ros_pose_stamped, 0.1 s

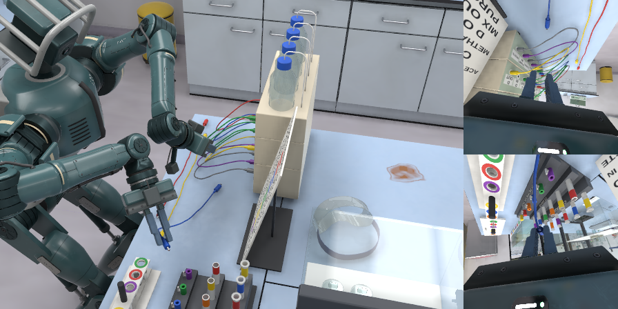R 449 -328 176, 47 -53 -70, 76 65 1, 12. L 461 3 180, 31 64 -70, -89 45 1, 19. Base. Camera 771 -1043 1048, -18 75 -64, 97 23 0
right_pose: {position: {x: 0.4495, y: -0.3279, z: 0.1763}, orientation: {x: 0.389, y: 0.837, z: -0.156, w: 0.352}}
right_gripper: {position: 0.0122}
left_pose: {position: {x: 0.4611, y: 0.0025, z: 0.1800}, orientation: {x: -0.484, y: 0.785, z: 0.206, w: 0.327}}
left_gripper: {position: 0.0192}
base: {forward: 0.0000, left: 0.0000, turn_left: 0.000}

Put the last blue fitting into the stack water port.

right_pose: {position: {x: 0.4493, y: -0.3272, z: 0.1764}, orientation: {x: 0.389, y: 0.837, z: -0.155, w: 0.352}}
right_gripper: {position: 0.0000}
left_pose: {position: {x: 0.4745, y: 0.0041, z: 0.1321}, orientation: {x: -0.538, y: 0.749, z: 0.228, w: 0.312}}
